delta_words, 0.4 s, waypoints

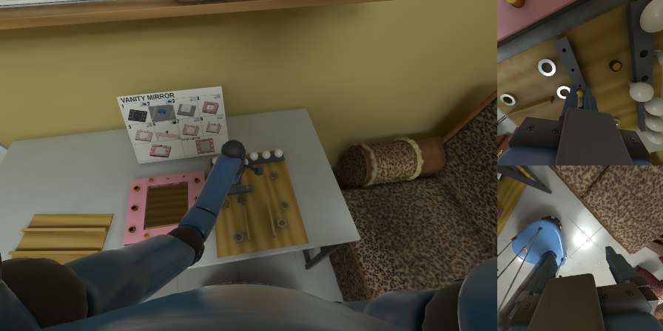R 510 767 -92, 0 100 0, 90 0 -44, 94. L -49 817 437, 0 100 0, 39 0 92, 14. Base. Camera 884, 0 84 54, 100 0 0

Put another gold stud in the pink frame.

R right 0 L left 73 up 24 away 16 cw 1 close 14 B500500500
